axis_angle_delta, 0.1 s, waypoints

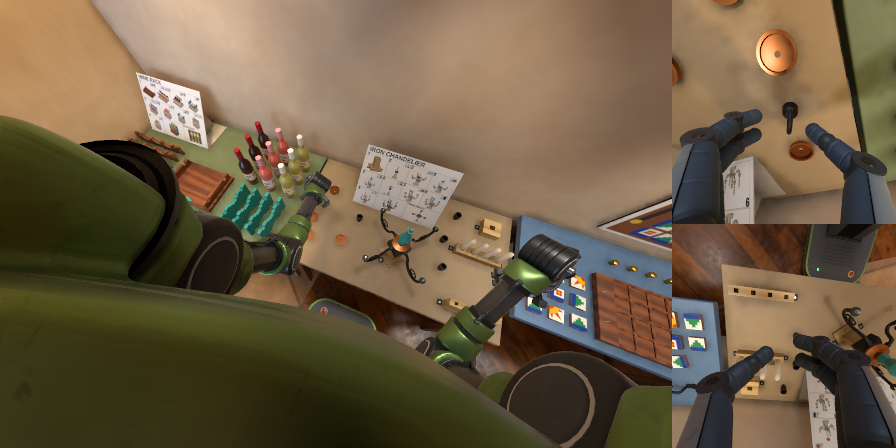R 403 -400 1140, -1 3 -100, -21 98 4, 22, tips 0 -20 146, 12 19 146, -12 19 146. L 585 308 889, 9 -12 -99, 51 86 -5, 47, tips 0 33 145, 12 -32 146, -12 -32 146. Base. Camera 95 22 1827, 38 16 -91, 38 -92 0

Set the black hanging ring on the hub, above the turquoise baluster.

right position: -0.1 0.0 0.1; rotation: -0.16 -0.99 -0.06 0.1; gripper: 2.3; thumb: 0.0 -0.1 0.0; index: 0.0 0.0 0.0; middle: 0.0 0.0 0.0
left position: 0.0 0.1 0.0; rotation: -0.56 -0.82 0.13 0.1; gripper: 4.9; thumb: 0.0 0.1 0.0; index: 0.0 -0.1 0.0; middle: 0.0 -0.1 0.0
base: 2.2 -0.5 0.0
